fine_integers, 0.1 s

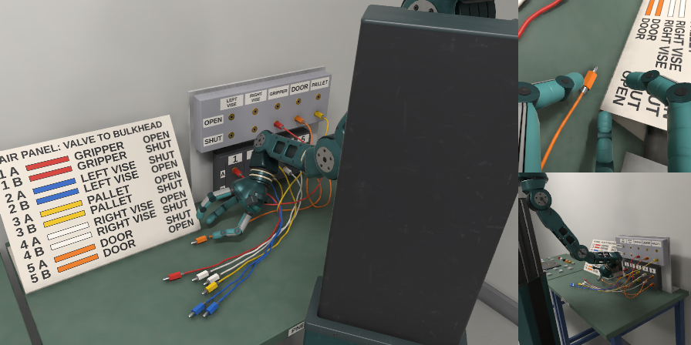R 192 419 50, -50 66 -56, 50 75 44, 54, tips 0 -35 152, 31 18 153, -31 18 152. Base. Camera -675 63 739, 83 23 -50, 29 -96 5
19180,41876,4952,-4154,-22537,-8282,5385,0,-3497,15208,3061,1767,15254,-3062,1768,15231,0,0,0

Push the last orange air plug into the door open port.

19079,41688,4941,-4163,-22541,-8282,5431,0,-3506,15185,3062,1834,15242,-3076,1787,15233,2,0,-4
